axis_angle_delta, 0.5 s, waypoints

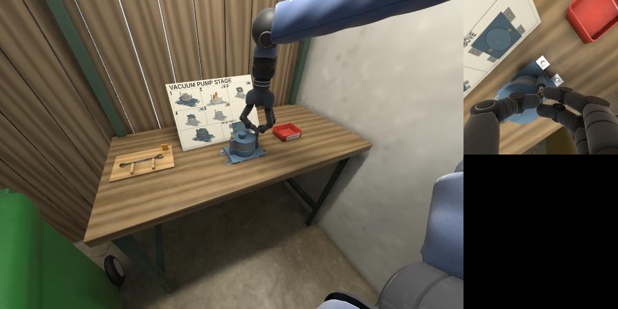R 709 -262 112, 0 1 -100, -56 -83 -1, 0, tips 0 -13 158, 15 12 161, -15 4 157. Base. Head -13 39. Camera 139 -24 474, 76 -17 -63, -22 -98 0

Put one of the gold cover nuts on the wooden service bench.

position: 0.0 0.0 0.5; rotation: -0.27 0.96 -0.06 0.1; thumb: 0.0 0.5 -0.3; index: 0.0 -0.8 -0.4; middle: 0.0 0.0 0.0
base: 0.0 0.0 0.0
